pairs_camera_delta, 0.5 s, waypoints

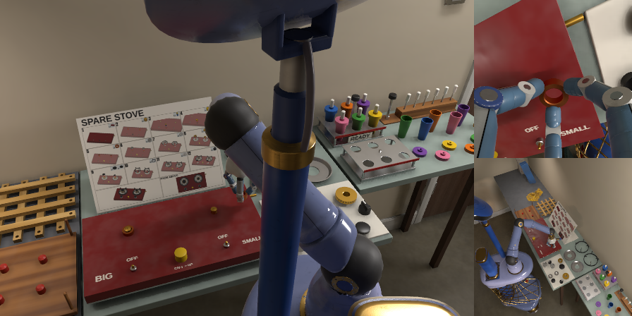R 13 101 1203, 1 78 62, 81 36 -46, 26, tips 0 -19 146, 18 11 146, -19 11 146. Base. Camera 948, -1 -78 -63

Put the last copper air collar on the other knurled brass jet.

position x=-81 y=+11 z=-21 rotation rx=-0.4 ry=-16.1 rz=-12.5 grip=-15 thumb thumb_x=+0 thumb_y=+11 thumb_z=-4 index index_x=-14 index_y=-8 index_z=-7 middle middle_x=+13 middle_y=-8 middle_z=-6 | base forward=+0 left=+0 turn_left=+0.0
